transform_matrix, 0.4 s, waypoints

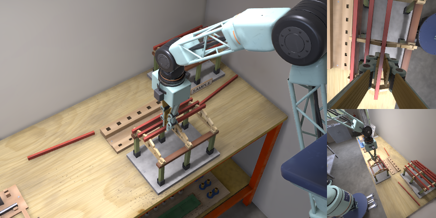R 667 126 229, 0 0 -100, -100 0 0, 8. Base. Camera -61 730 1379, 52 -41 -75, -60 -80 3
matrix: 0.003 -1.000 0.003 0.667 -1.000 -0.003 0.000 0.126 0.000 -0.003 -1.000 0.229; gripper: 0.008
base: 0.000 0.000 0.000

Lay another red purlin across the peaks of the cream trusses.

matrix: 0.004 -1.000 0.002 0.667 -1.000 -0.004 -0.001 0.126 0.001 -0.002 -1.000 0.226; gripper: 0.023
